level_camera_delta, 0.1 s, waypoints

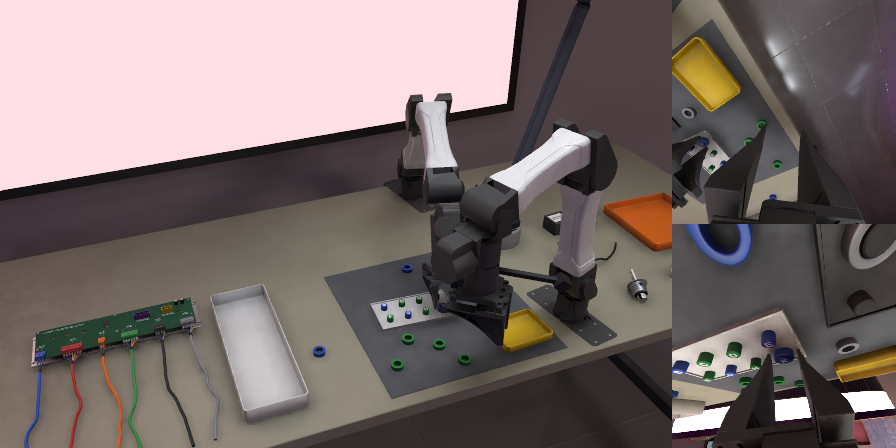R 201 896 1102, 2 88 -47, 100 1 7, 33. L 268 785 883, 2 100 -1, -37 -1 -93, 44. Camera 1766, -2 53 85, 100 3 0

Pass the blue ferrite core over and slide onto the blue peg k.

R500500500502500500501 L500500500500500500499
